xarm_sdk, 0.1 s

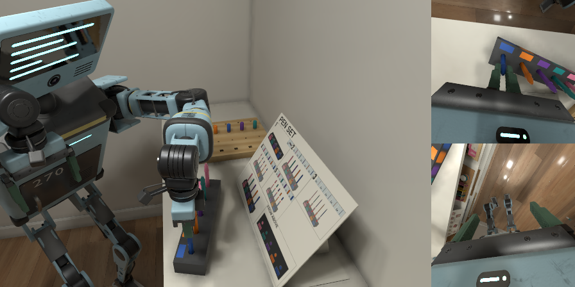R 347 -115 1065, 0 0 -100, 0 -100 0, 110. L 586 61 933, -1 0 -100, -64 76 0, 12. Base. Camera 952 -259 1489, -54 65 -54, 79 62 -4
right.set_servo_cartesian([347.1, -115.0, 1064.7, 180.0, 0.0, 0.0])
right.set_gripper_position(850)
left.set_servo_cartesian([586.3, 61.0, 932.8, 179.9, -0.3, -139.8])
left.set_gripper_position(92)
base.move(0.0, 0.0, 0.0)

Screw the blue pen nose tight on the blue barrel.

right.set_servo_cartesian([347.2, -115.0, 1064.6, 180.0, 0.0, 0.0])
left.set_servo_cartesian([586.4, 60.9, 932.9, 180.0, 0.1, -167.3])
left.set_gripper_position(0)
